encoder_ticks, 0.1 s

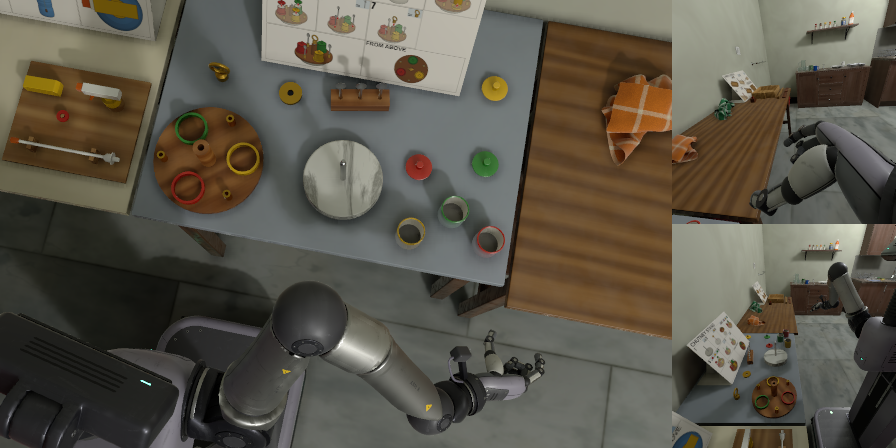R joints 149 11 -82 134 -42 52 114, 247 -563 238, 79 -21 -58, -25 -97 1, 47, tips 13 -3 104, 13 76 102, 5 37 62, -9 34 55. Torso joints 696. Base. Camera 159 -289 1411, 19 4 -98, 20 -98 0
3746,2173,1118,3570,1567,2642,3348,47,13,-3,104,13,76,102,5,37,62,-9,34,55,696,0,0,2048

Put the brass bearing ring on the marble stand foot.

3718,2114,1182,3604,1592,2647,3336,40,13,3,97,13,74,97,5,37,63,-9,34,55,695,0,0,2048
